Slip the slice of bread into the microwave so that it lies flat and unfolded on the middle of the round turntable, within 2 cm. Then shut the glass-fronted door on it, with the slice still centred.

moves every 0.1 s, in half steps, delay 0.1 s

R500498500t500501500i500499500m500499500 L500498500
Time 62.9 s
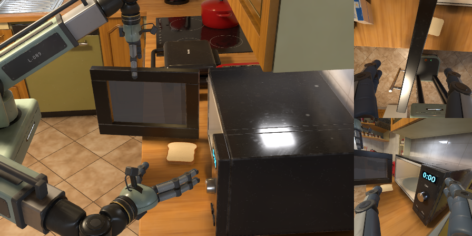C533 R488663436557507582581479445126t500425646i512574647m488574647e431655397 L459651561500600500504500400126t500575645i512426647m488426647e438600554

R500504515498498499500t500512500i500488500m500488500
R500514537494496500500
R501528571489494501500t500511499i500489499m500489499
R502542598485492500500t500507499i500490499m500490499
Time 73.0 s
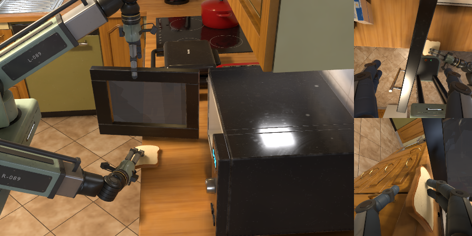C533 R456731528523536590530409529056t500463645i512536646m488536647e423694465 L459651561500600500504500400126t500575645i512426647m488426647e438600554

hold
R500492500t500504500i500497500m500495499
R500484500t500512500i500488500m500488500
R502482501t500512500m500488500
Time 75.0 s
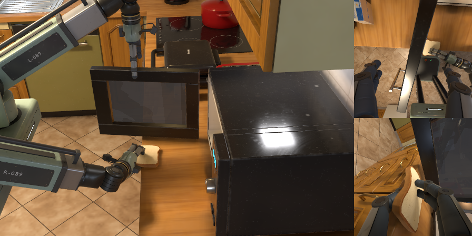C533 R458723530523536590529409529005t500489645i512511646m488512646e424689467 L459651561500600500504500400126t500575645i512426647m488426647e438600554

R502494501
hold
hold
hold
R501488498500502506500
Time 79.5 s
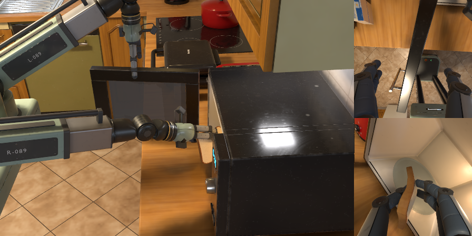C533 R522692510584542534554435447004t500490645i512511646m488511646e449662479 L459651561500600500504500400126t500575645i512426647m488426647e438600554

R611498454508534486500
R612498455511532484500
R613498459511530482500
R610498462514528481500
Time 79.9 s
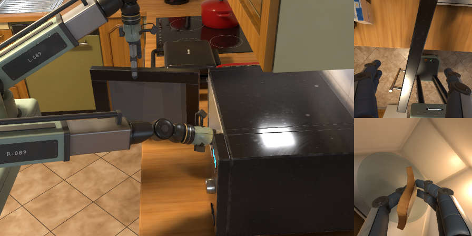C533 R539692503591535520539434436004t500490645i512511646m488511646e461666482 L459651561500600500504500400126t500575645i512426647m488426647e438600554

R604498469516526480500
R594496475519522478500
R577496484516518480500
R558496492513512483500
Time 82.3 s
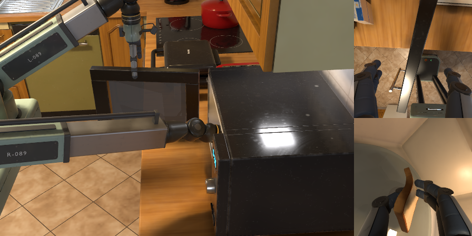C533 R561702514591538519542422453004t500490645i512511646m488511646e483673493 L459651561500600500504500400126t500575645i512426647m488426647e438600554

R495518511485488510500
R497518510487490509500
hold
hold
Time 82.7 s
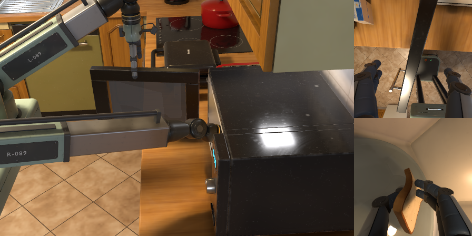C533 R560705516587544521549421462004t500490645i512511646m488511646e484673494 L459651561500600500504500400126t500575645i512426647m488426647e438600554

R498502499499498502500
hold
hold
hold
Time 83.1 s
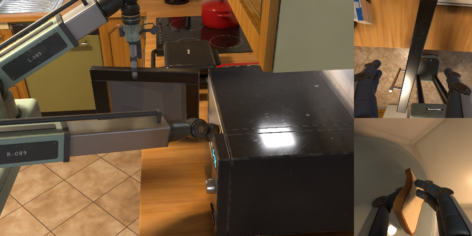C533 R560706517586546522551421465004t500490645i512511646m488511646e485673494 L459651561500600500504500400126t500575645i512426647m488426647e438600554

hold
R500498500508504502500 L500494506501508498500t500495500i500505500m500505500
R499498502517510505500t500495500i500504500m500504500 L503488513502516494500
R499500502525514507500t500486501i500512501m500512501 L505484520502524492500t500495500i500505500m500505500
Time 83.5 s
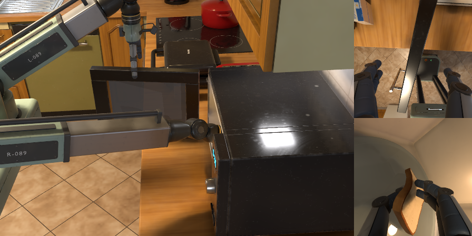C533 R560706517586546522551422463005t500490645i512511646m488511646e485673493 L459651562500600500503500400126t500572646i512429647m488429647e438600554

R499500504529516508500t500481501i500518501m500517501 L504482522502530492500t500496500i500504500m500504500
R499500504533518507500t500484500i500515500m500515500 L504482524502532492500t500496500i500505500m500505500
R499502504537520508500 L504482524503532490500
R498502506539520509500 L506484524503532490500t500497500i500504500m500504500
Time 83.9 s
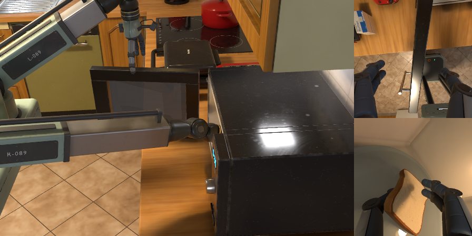C533 R560706517586546522550430450035t500473646i512526647m488525647e485673494 L460649565504600501490501401116t500568646i512434647m488434647e437598556

R498504506537520510500t500497500m500502500 L506484523503532490500i500504500m500504500
R498504506533518509500t500497500 L504486522503532490500t500497500i500504500m500504500
R500504506529516508500 L504486522503532490500t500497500i500504500m500504500
R500502506529516506500 L505488520503532490500t500497500i500504500m500504500
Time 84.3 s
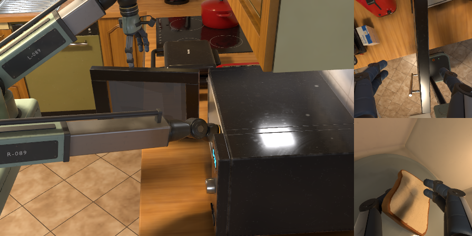C533 R560707518586546522547446430043t500470645i512530646m488530646e485673495 L461646569510600501471503404107t500564646i512440647m488440647e435597559

R500502506531516507500t500497501 L505488520502532492500t500497500i500504500m500504500
R500502508531516507500 L503490519502532492500t500502500i500504500m500504500
R500500508529516508500 L503492519502534492500i500504500m500504500
R498500508527514508500 L503492518503534490500i500504500m500504500
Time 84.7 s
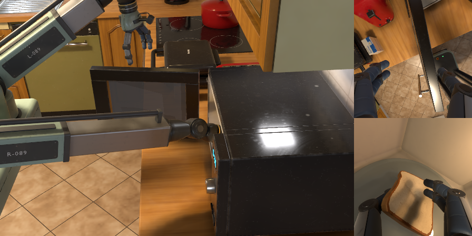C533 R560708519586546522542460419045t500467646i512530646m488530646e485674496 L462645572514599500455506411101t500562646i512444647m488444647e434595562

R498500506525514507500t500501500 L503494518503534490500i500504500m500504500
R498500506524512505500t500502500 L502496515503532490500i500505500m500505500
R500500506522510504500 L503498513502532492500i500505500m500505500
L503498513502532492500i500505500m500505500
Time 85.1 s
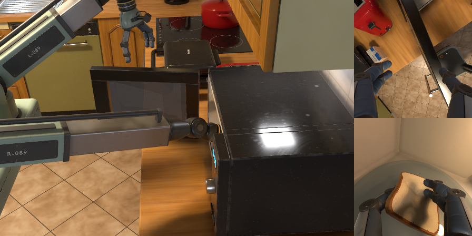C533 R560708521586546522537472411045t500468646i512530646m488530646e485674497 L463644575519598498440510420098t500564646i512449647m488449647e432595565

R498496501508504502500 L503500513503532490500i500505500m500505500
R479486494501500504500 L501500511503532490500i500505500m500505500
R457476484494498507500 L502502509503532490500i500505500m500505500
R426466469489496511500 L502504509503532490500i500505500m500505500
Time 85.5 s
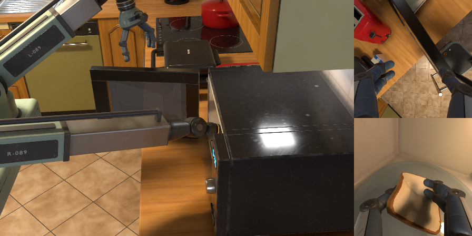C533 R559708521586546522535477409044t500469646i512530646m488530647e485674497 L463644577522597496430513430093t500564646i512454647m488454647e430596568

R402464456486494515500 L502506507503532490500i500505500m500505500
R385468443485492517500 L500508506503532490500i500505500m500505500
R377476434485490517500 L501508504504532493500i500505500m500505500
R375484426485490517500 L499510504504532493500i500505500m500505500
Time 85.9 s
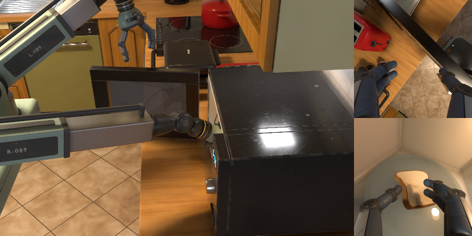C533 R544703514582554521540473412044t500469646i512530646m488530647e474666492 L464645578527596492419518445087t500564646i512460647m488460647e429597571

R377494420484492518500 L501510502505532491500i500505500m500505500
R381500413486492519500 L501512502503532490500i500505500m500505500
R387506408486492519500 L500514500503532490500i500505500m500505500
R390508403486492519500 L500514500503532490500i500505500m500505500
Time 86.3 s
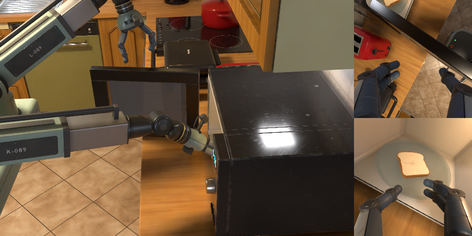C533 R525702502575563520547471417044t500469646i512530646m488530647e458660482 L464647579529595490411523460081t500564646i512465647m488465647e427599572

R396512398486490519500 L499516498503532490500i500505500m500505500
R402514391486490521500 L499516498503534490500i500505500m500505500
R409516387486490521500 L499516496503534490500i500505500m500505500
R415516383486492521500 L500518494505532491500i500505500m500505500
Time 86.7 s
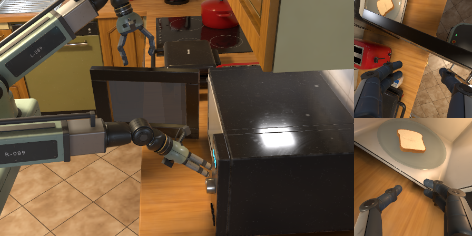C533 R511704488569570519553470421044t500469646i512530646m488530647e445657469 L464650578532594486407527474077t500564646i512470647m488470647e426602574

R422516378488492521500 L500518494505532491500i500505500m500505500
R430516372488492521500 L500518492505532491500i500505500m500505500
R439518371488490521500 L498518491503532490500i500505500m500505500
R451516372488490520500 L498516491502528492500i500505500m500505500
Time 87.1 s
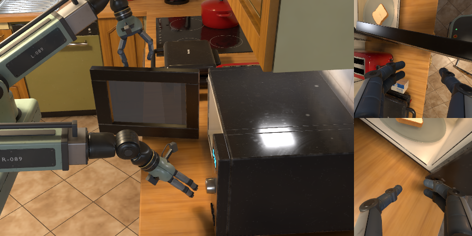C533 R497707467559579517561471426044t500469646i512530646m488530647e437655455 L464653577534592482406533493070t500564646i512477647m488477647e424605575

R461514381489492518500 L498514491502524494500i500505500m500505500
R472510401492494514500 Li500505500m500505500
R480508424492494512500 Li500505500m500505500
R488504453 Li500505500m500505500
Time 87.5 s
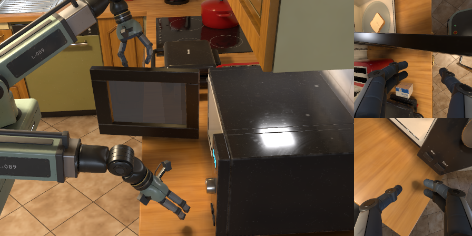C533 R491709450551585515566473430044t500469646i512530646m488530647e435654441 L464655576534591478407536505065t500564646i512482647m488482647e424608576

Li500505500m500505500
R499500489 Li500506500m500506500
Li500506500m500506500
Li500506500m500506500
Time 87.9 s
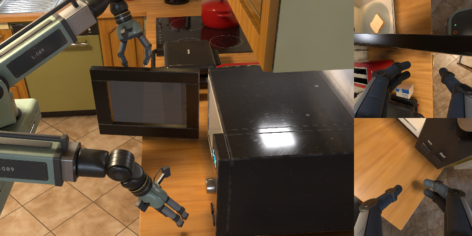C533 R490710445548586514568473432044t500469646i512530646m488530647e435654437 L464655576534591478407536506060t500564646i512487647m488487647e424608576

Li500506500m500506500
L500498500501500498500t500493500i500501499m500501499
Lt500480500i500506497m500506497
Lt500469498i500513493m500513493
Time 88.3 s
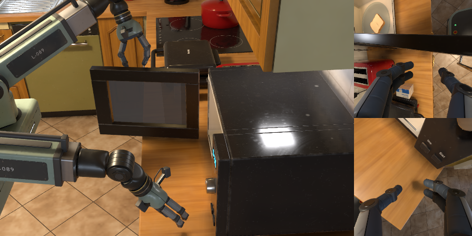C533 R490710445548587514568473432044t500469646i512530646m488530647e436654437 L464655576534591478407536506050t500561646i512493646m488493646e424608576

Lt500490500i500502501m500502501
R500498506t500502499m500499500 Lt500496499
R507494527503502497500t500506499i500497500m500496500 Lt500495500
R515490552506504493500t500502500i500499500m500499500 Lt500495500
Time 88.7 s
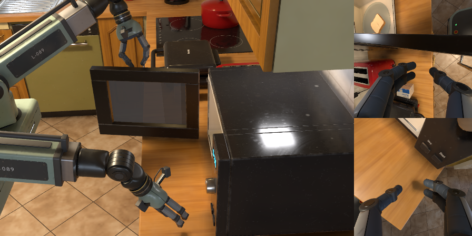C533 R490710446548587514568473432043t500470645i512530646m488530647e436654437 L464655576535591478407537506028t500543646i512497646m488497646e423608576

R525486580511508489500t500505499i500496499m500496499 Lt500495500
R536484601512508487500t500499500i500499500m500501500 Lt500495500
R545482614515510483500i500500501m500501500 Lt500495500
R552480618517510484500i500501501m500501501 Lt500495500
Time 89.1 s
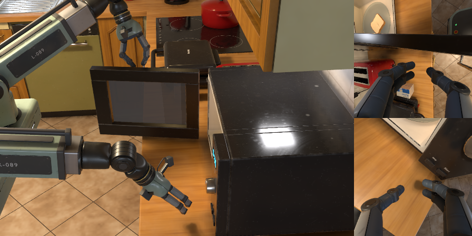C533 R494708457553583516564473428037t500473645i512527646m488527646e436654444 L464655576535591479407537506022t500536646i512496647m488496647e423608576

R558480618517510484500 Lt500495500
R563482615517510484500 Lt500495500
R568484613517508484500 Lt500495500
R573484610517508484500 Lt500495500
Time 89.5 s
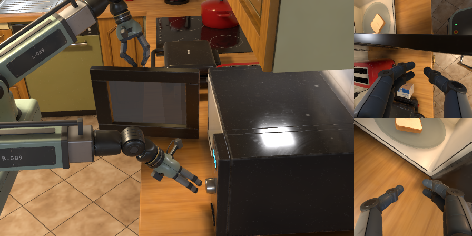C533 R503705475561577520558474423039t500472645i512528647m488528647e441655456 L464655576535591479407537506016t500530646i512496647m488496647e423608576

R578484605519508485500 Lt500495500
R583486602519510485500 Lt500495500
R589486598519510485500 Lt500495500
R591488596519510485500 Lt500495500
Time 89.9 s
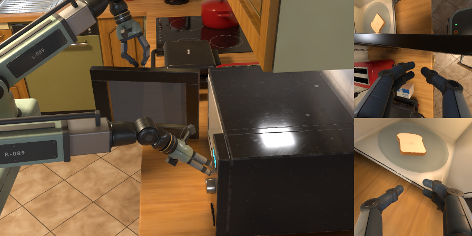C533 R515703492568570523552477418039t500472645i512528647m488528647e449657468 L464655576535591478407537506010t500524646i512496647m488496647e423608576

R596488594519510485500 Lt500495500
R600490588519510485500 Lt500495500
R603492585521510483500 Lt500495500
R604496579521510483500 Lt500495500
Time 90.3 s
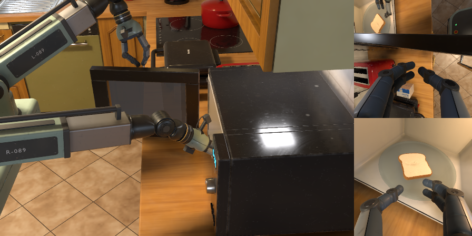C533 R530701506574562526546482413039t500472645i512528647m488528647e460659480 L464655576535591478407537506005t500518646i512496647m488496647e423608576

R604500573523510484500 Lt500495500
R598504565523510486500 Lt500495500
R582506550520510487500 Lt500495500
R563510534518508488500 Lt500495500
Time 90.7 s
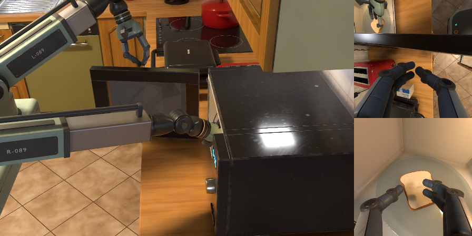C533 R546701518580552528539489409039t500472645i512528647m488528647e473664489 L464655576535591478407537506000t500512646i512496647m488496647e423608576

R538512519 Lt500495500
R518516509 Li500501499m500501499
R506518502 Lt500488494i500509495m500509495
R500520500 Lt500480488i500516491m500516491
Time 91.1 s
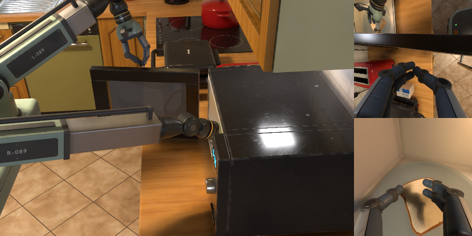C533 R552703521583547529536493407039t500472645i512528647m488528647e479669493 L464655576535591478407537506000t500507646i512496646m488496646e423608576

R500520500 Lt500473482i500521488m500521488
R502518499 Lt500481488i500515492m500515492
R511512497 Lt500489493i500509495m500509495
R521506493 Lt500495497i500504498m500504498
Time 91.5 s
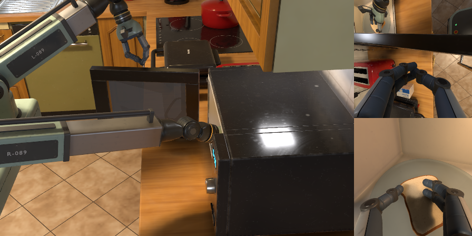C533 R553707521583547529537493407039t500472645i512528647m488528647e479672493 L464655576535591478407537506000t500503643i512500644m488500644e423608576

R532502490 Lt500501500i500499501m500499501
R537500487 Lt500503500i500497501m500497501
R539498488 Lt500502500
R534496489m500500499
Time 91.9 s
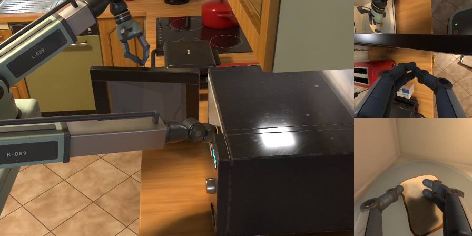C533 R557707520583547529536493407039t500472645i512528647m488528647e483673493 L464655576535591478407537506000t500506644i512498645m488498645e423608576

R525486492
R514476496
R504476499m500501500
Li500500501m500500501
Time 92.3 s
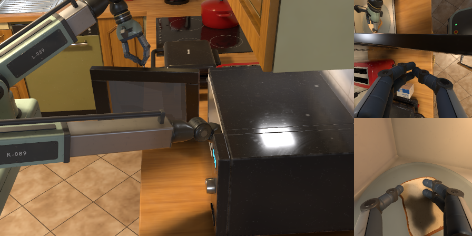C533 R561705519583547529536493407039t500472645i512528647m488528646e487672492 L464655576535591478407537506000t500507644i512497645m488497645e423608576

R498494499 Li500501500m500501500
Lt500499500
hold
Lt500498501i500501500m500501500
R495496496
R476486489499500498500 Lt500499500
R452478478497498497500
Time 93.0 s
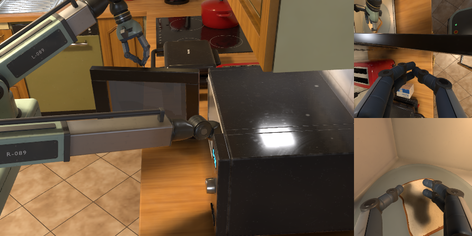C533 R561704519583547529537493407039t500472645i512528647m488528646e487671492 L464655576535591478407537506000t500506645i512497646m488497646e423608576

R420474465495496496500
R397476452492496498500
R380484439491496502500
R374494431490496506500
